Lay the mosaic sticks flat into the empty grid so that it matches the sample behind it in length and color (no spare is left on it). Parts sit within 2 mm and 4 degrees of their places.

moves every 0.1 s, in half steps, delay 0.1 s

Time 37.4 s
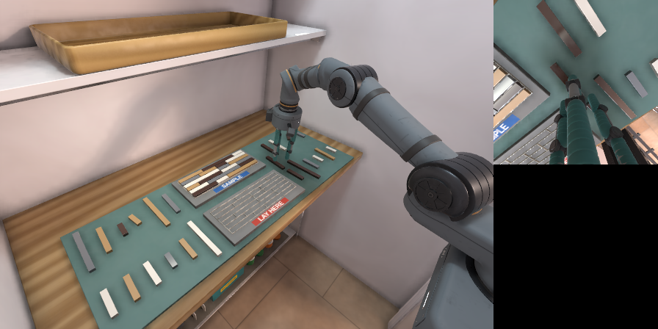C537 R542638452499600504571498570043e567552397

R500502500496506499500
hold
R500502500
hold
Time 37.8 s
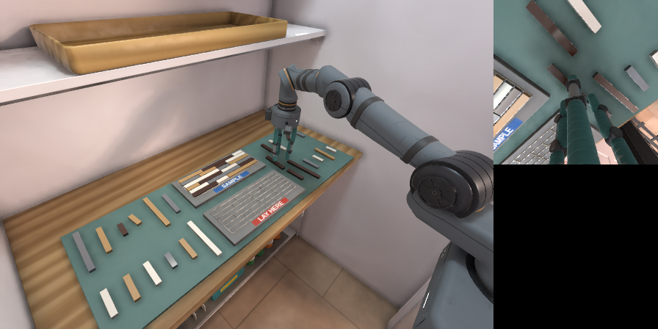C537 R542638452500600500576500566043e567558399

hold
R499514501500502500500
R499528501
R500534500501502501500
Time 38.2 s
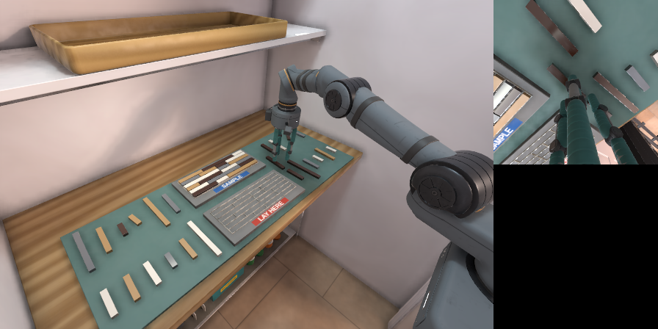C537 R542640452500600500576500565043e567559399

R500532500
R500524500
R500518503500500500500
R500510500
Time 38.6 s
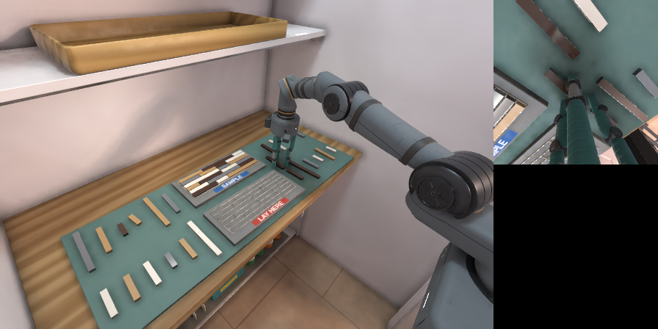C537 R542646452500600500576500564043e567561399

hold
hold
hold
R500496500
